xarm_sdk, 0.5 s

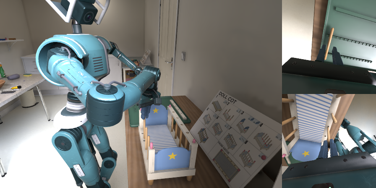R 348 -138 997, -12 16 -98, -78 -63 -1, 8. L 284 532 852, 0 0 -100, 16 -99 0, 22. Base. Camera 360 -794 1352, -4 94 -35, 100 4 0
right.set_servo_cartesian([348.2, -137.5, 996.9, -179.6, 11.7, -50.9])
right.set_gripper_position(65)
left.set_servo_cartesian([283.8, 531.6, 851.6, 180.0, -0.1, 9.1])
left.set_gripper_position(173)
base.move(0.0, 0.0, 0.0)

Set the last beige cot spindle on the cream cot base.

right.set_servo_cartesian([348.5, -137.8, 997.0, -179.6, 11.7, -50.9])
right.set_gripper_position(4)
left.set_servo_cartesian([283.7, 532.6, 840.6, 180.1, -0.3, 9.2])
